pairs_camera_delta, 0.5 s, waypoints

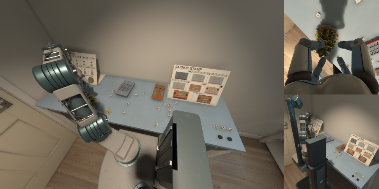R -448 -57 702, 0 64 76, 100 4 -4, 62, tips 0 -41 157, 40 0 157, 0 40 157, -41 0 157. Base. Head -78 50. Camera 703, 0 -64 -77

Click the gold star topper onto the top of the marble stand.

position x=+67 y=+8 z=-34 rotation rx=+0.1 ry=-1.6 rz=-1.7 grip=-3 thumb thumb_x=+0 thumb_y=+2 thumb_z=+0 index index_x=-2 index_y=+0 index_z=+0 middle middle_x=+0 middle_y=-3 middle_z=+0 ring ring_x=+4 ring_y=+0 ring_z=-1 | base forward=+0 left=+0 turn_left=+0.0
